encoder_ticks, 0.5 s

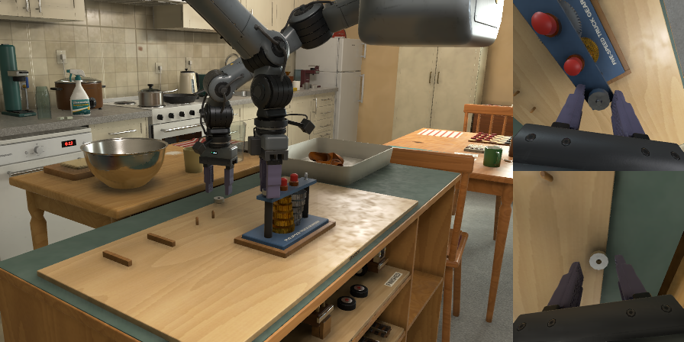R joints 75 2 -122 48 -55 10 -142, 562 -94 53, 0 0 -100, 97 25 0, 48. L joints 93 10 -130 121 -53 -16 -117, 285 73 141, 0 0 -100, -75 66 0, 40. Torso joints 773. Base. Camera -235 882 425, 55 -80 -25, -82 -57 1
2903,2076,655,2588,1418,2158,433,48,3111,2166,567,3425,1442,1866,713,40,773,0,0,2048

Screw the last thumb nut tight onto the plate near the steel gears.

2864,2045,633,2515,1443,2177,415,48,3111,2166,566,3425,1442,1866,710,40,773,0,0,2048
